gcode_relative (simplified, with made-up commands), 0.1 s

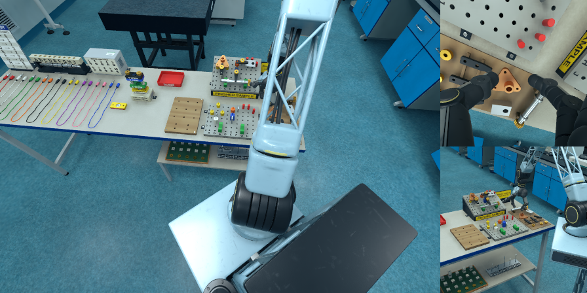R 502 -462 122, 5 -2 -100, 96 -27 5, 47, tips 0 -36 176, 30 125 157, 0 34 178, -30 125 157. Camera -2 164 876, 44 -29 -85, -55 -83 0

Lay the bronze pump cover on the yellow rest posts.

G91 G1 X-4.7 Y-13.6 Z-3.7 A0.1 B0.3 C9.8 S47.4
